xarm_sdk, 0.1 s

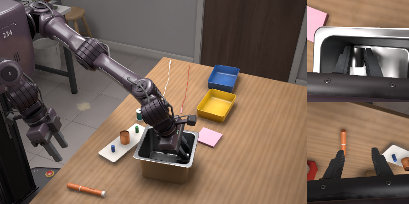R 494 -110 117, 29 17 -94, -50 87 0, 48. L 766 155 51, 29 37 -88, 34 -90 -27, 24. Camera 1172 -578 842, -47 66 -58, 82 58 -1
right.set_servo_cartesian([494.3, -109.7, 117.0, 179.8, 19.9, -150.1])
right.set_gripper_position(371)
left.set_servo_cartesian([765.9, 155.0, 50.5, -162.9, -22.9, 13.7])
left.set_gripper_position(189)

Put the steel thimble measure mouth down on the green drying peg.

right.set_servo_cartesian([494.2, -109.8, 117.2, 179.9, 19.9, -150.1])
left.set_servo_cartesian([764.8, 157.6, 41.1, -162.8, -23.2, 14.0])
